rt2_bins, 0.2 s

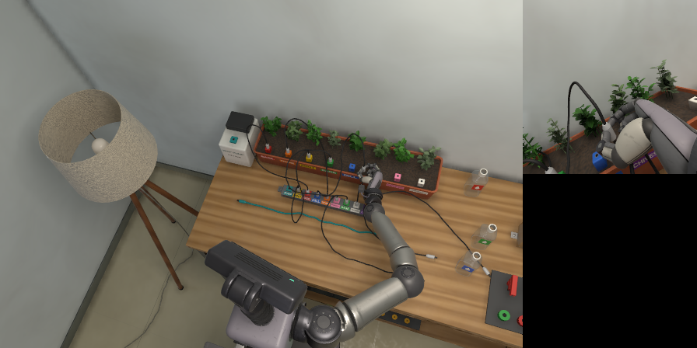R 681 -133 981, 56 77 -30, 81 -59 0, 2, tips 14 29 90, 16 48 92, 5 38 52, -8 36 46. Base. Camera -73 -231 2460, 38 27 -89, 33 -93 -15

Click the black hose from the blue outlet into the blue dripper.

0 131 130 119 128 128 128 255 128 125 130 127 131 130 128 128 128 128 128 128 128 128 128
